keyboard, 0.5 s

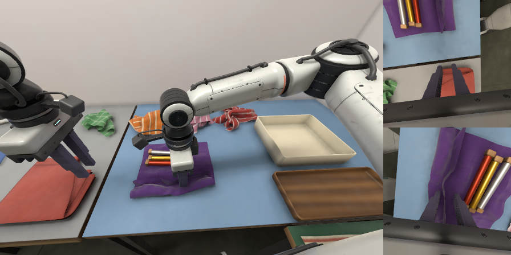R -29 409 222, 0 100 -1, -18 1 98, 36. L -277 319 198, 0 100 0, 6 0 -100, 24. Base. Head -15 42. Camera 427, 0 67 74, 100 0 0

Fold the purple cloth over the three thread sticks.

R> x5
